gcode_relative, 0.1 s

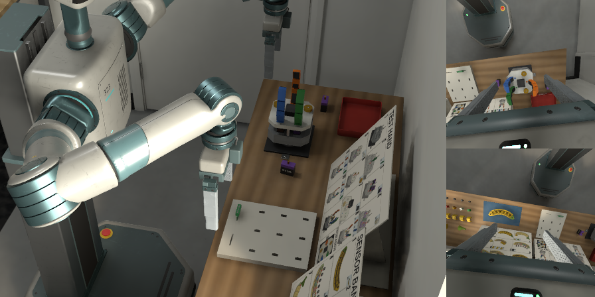R 485 -359 414, 0 0 -100, 0 100 0, 128. L 492 315 291, 0 0 -100, 0 100 0, 128. Base. Camera 701 -1272 1435, -16 71 -68, 98 21 -1

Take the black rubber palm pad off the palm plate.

M100 (base) 3.6 1.5 -0.2
